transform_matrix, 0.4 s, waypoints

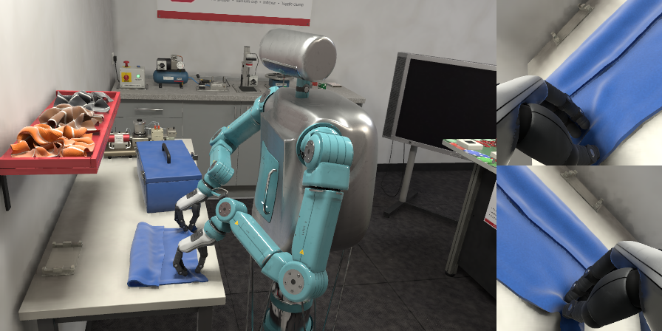R 347 -135 28, 2 0 -100, 100 -1 2, 0, tips 14 38 125, 20 52 126, 4 51 125. L 351 87 17, 1 0 -100, -100 1 -1, 21, tips 15 -28 124, 21 -65 125, 4 -64 125. Base. Camera 441 1133 768, -21 -91 -37, -98 20 6
right matrix: 0.012 1.000 0.018 0.347 1.000 -0.012 -0.004 -0.135 -0.004 0.018 -1.000 0.028; gripper: 0.000; thumb: 0.014 0.038 0.125; index: 0.020 0.052 0.126; middle: 0.004 0.051 0.125
left matrix: -0.010 -1.000 0.014 0.351 -1.000 0.010 -0.003 0.087 0.003 -0.014 -1.000 0.017; gripper: 0.021; thumb: 0.015 -0.028 0.124; index: 0.021 -0.065 0.125; middle: 0.004 -0.064 0.125
base: 0.000 0.000 0.000

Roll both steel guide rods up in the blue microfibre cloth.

right matrix: 0.024 1.000 0.016 0.347 1.000 -0.024 -0.005 -0.135 -0.005 0.016 -1.000 0.028; thumb: 0.018 0.066 0.112; index: 0.020 0.033 0.117; middle: 0.005 0.042 0.120
left matrix: -0.009 -1.000 0.028 0.356 -1.000 0.009 0.001 0.087 -0.001 -0.028 -1.000 0.014; gripper: 0.008; thumb: 0.015 -0.035 0.124; index: 0.021 -0.058 0.125; middle: 0.004 -0.056 0.125
base: 0.001 0.000 0.000
